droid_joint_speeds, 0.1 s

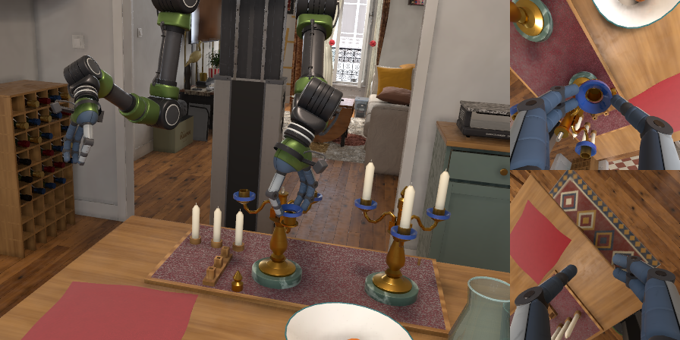R joints 21 4 117 40 -86 114, 539 -319 255, 34 -7 -94, -64 -75 -17, 51, tips 0 -35 145, 12 33 146, -12 33 146. L joints 6 32 79 26 -87 139, 660 242 238, -9 2 -100, 76 -64 -8, 46, tips 0 31 145, 12 -31 146, -12 -32 147. Torso joints 679. Base. Camera 1687 325 632, -94 -15 -30, -18 98 6

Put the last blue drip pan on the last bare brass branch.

[0.00, 0.00, -0.01, 0.00, 0.00, 0.00, 0.60, 0.000, 0.000, 0.000, 0.000, 0.000, 0.000, 0.000, 0.000, 0.000, 0.00, 0.00, -0.06, 0.00, 0.05, -0.03, 0.76, 0.000, 0.000, 0.000, 0.000, 0.000, 0.000, 0.000, 0.000, 0.000, 0.000, 0.000, 0.000, 0.00]
